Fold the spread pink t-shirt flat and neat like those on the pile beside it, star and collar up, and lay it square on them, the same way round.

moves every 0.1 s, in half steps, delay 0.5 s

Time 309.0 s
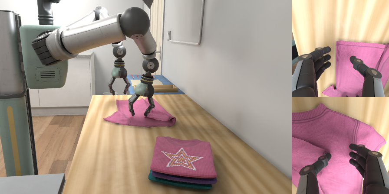C515 R494590511479598497403479485047t500467645i523532647m500531647r477531647e491490447 L465582576498600500599502515050t500535645i523467647m500467647r477467647e429471629

hold
hold
R498494499 Le503494495
R498486499
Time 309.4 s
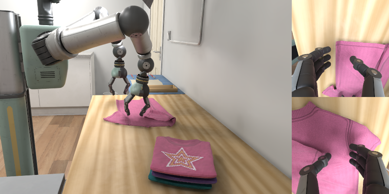C515 R491590511479598497403479485047t500467645i523532647m500531647r477531647e491489447 L465582576498600500599502515050t500535645i523467647m500467647r477467647e429471629

R498480499e501484498 L498500499e511494498
R497474501e502478501 Le515492498
R499470502e502470501 Le518488497
R497466501e501466503 Le518490497
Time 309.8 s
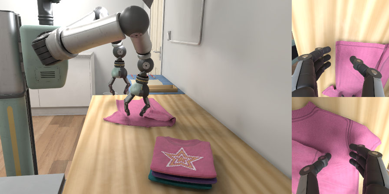C515 R491590511480598496403480486047t500467645i523532647m500531647r477531647e491489447 L465582576498600500599502515050t500535645i523467647m500467647r477467647e429470629

R497462501e502464501 Le518488497
R497458501e502462501 Le518488497
R497460501e502462501 Le518488497
R497460501e501462503 Le518488497
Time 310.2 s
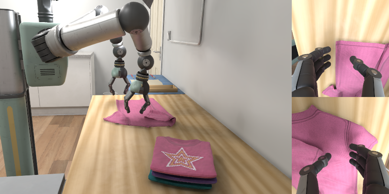C515 R491586511480598496403480486047t500467645i523532647m500531647r477531647e491484446 L465582575498600500599502515050t500535645i523467647m500467647r477467647e432468628

R497464501e501464503 L499498502e515490498
R497468501e501470503 Le513492499
R499474502e502476501 Le511492498
R498480499e502482501 Le508496498
